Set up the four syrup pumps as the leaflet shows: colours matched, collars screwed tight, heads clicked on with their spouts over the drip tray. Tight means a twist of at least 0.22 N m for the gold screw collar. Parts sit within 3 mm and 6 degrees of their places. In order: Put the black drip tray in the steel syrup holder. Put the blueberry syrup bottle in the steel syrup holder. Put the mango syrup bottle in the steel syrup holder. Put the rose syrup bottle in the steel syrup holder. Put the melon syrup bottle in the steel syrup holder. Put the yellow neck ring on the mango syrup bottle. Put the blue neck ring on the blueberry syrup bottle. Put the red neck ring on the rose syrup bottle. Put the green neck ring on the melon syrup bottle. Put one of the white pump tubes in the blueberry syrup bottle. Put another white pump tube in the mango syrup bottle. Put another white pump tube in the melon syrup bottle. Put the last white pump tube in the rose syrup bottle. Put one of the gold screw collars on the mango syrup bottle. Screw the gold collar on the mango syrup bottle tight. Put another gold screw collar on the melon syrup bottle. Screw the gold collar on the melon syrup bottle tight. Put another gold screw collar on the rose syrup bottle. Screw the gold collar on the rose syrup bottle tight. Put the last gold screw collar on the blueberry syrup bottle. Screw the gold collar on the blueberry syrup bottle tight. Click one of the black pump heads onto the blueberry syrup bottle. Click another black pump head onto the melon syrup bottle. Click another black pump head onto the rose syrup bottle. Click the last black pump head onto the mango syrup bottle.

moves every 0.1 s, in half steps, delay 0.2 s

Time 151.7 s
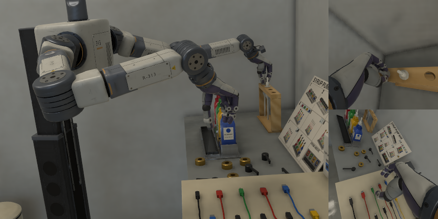C515 R532579500500600500578500563053t515513624i524581626m507581625r490540566l479539559e437543461 L618598710500600500411500454008t515466624i523443625m506443625r490460563l479461557e514555690

Lr500500497l500500498
Lt501492498r500499497l500499498
Lm500504498
Lr500499498l500499498
L500496500
L500470500t500491498m499505498r499499498l500499499
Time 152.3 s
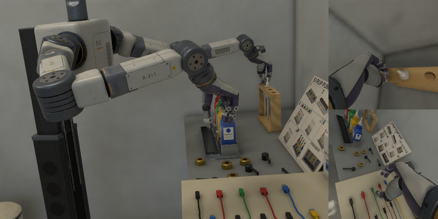C515 R532580500500600500578500563053t515513624i524581626m507581625r490540566l479539559e437543461 L618598710500600500411500454007t515466624i523444625m506443625r490460559l479460553e514555690

L500440500l500499499
L500414500i500504498r500499499
L500400500i500505498r500498499l500499499
L500390500t501491497
L499390498
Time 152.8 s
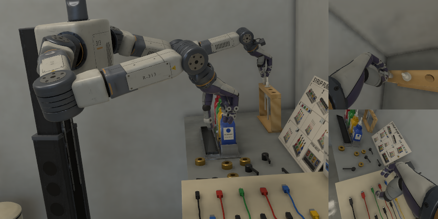C515 R532580500500600500578500563053t515513624i524581626m507581625r490540566l479539559e437543461 L618587710500600500411500454007t515466624i523444625m506443625r490459556l478459551e514551691

L500392500t500490497
L498396497
L480414479500508500500m500505497
L460440459500518500500e480516532
L446468451500528500500e469538545
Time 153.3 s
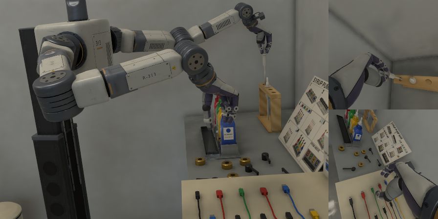C515 R532580500500600500578500563053t515513624i524581626m507581625r490540566l479539559e437543461 L618561711501600500411500454006t515465624i524444625m506444625r490457556l478458551e518537689

L441486447500536500500e468542543
L435494441498538501500e464542541
L429496431499538503500e462536540
L423498425499536503500e465534534
L419498423498536501500
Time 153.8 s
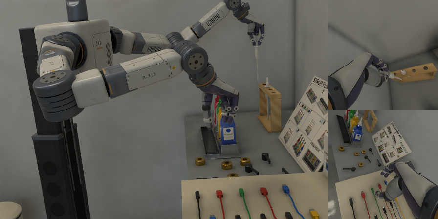C515 R532579501500600501578500563053t515513624i524581626m507581625r490540566l479539559e437544461 L604549698501600500403501477006t515465624i524444625m506444624r490457556l478458551e511545699

L420500425498536501500
L420500425499536503500
L421500422499536503500
L421498422498536501500
L423500425498536501500
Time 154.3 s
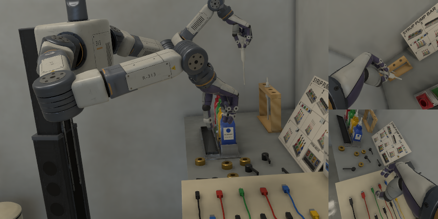C515 R532579500500600501578500563053t515513624i524581626m507581625r490540566l479539559e437544461 L584548678501600501400501509006t515465624i524444625m506444624r490457556l478458551e502553707

L429500431499538503500
L436502439499538503500e486498516
L443506443497536502500e484494519
L452516452497526502500e484504512
L458522460498516501500
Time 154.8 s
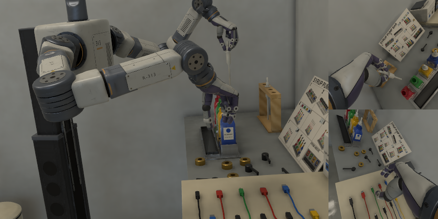C515 R532580500500600501578500563053t515513624i524581626m507581625r490540566l479539559e437544461 L565548659501600501409501541006t515465624i524444625m506444624r490457556l478458551e498556709

L475516475498508501500
Lt502490497
hold
L500500500
L498500501
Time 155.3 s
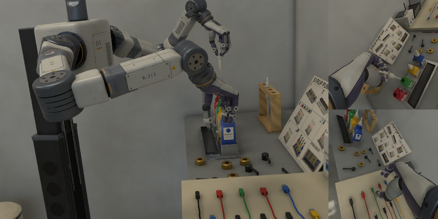C515 R532580500500600501578500563053t515513624i524581626m507581625r490540566l479539559e437543461 L556551651501600499415501553006t515465624i524444625m506444624r490457556l478458551e496558711

L498504501501500502500
L498510501502500503500
L498522501
L499532503
L499538503
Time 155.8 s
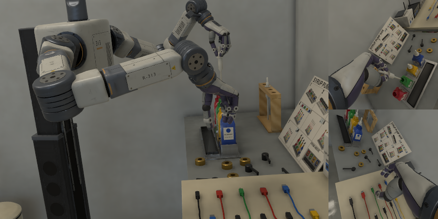C515 R532579500500600500578500563053t515513624i524581626m507581625r490540566l479539559e437543461 L556552651499600500415500553006t515465624i524444625m506444624r490457556l478458551e496558711

L498546501
L500564500
L500582500
L500592500
L500590500
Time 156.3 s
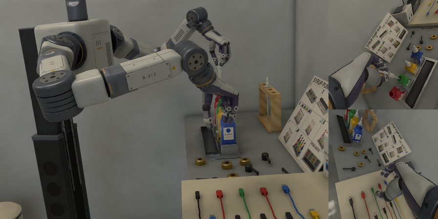C515 R532579500500600501578500563053t515513624i524581626m507581625r490540566l479539559e437543461 L556564652499600500415499553006t515465624i524444625m506444624r490457556l478458551e490562714

L500578500
L500562500
L500550500
L499544498
L500540500
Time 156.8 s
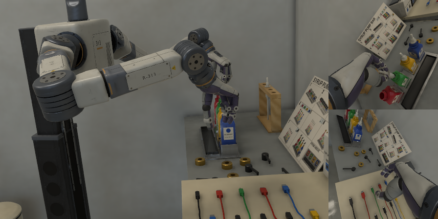C515 R532579500500600501578500563053t515513624i524581626m507581625r490540566l479539559e437543461 L556585652499600500415499553006t515465624i524444625m506444624r490457556l478458551e480569716

L500538500
L500528500
L500520500
hold
L500504500
